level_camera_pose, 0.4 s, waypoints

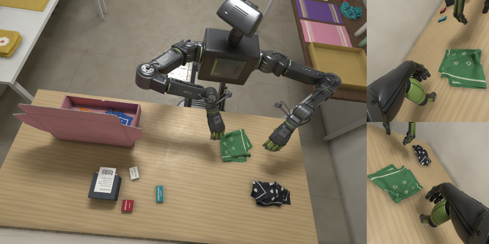R 257 948 403, 0 100 -1, 46 0 -89, 45, tips 15 17 125, 21 77 125, 4 77 125, -13 77 121, -28 79 109. L 534 941 351, -1 100 0, 62 1 78, 45, tips 15 -17 124, 21 -77 125, 4 -77 126, -12 -78 122, -28 -79 109. Base. Camera 1082, 9 90 42, 100 -10 0
R564737351500600499546500411045t500500500i500500500m500500500r500500500l500500500 L633735338499600500562501578045t500500500i500500500m500500500r500500500l500500500 B500500500

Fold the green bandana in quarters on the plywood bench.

R564737350499600499542500409045r499499500l499499500 L636735338500600500558500582045t500501500 B500499500
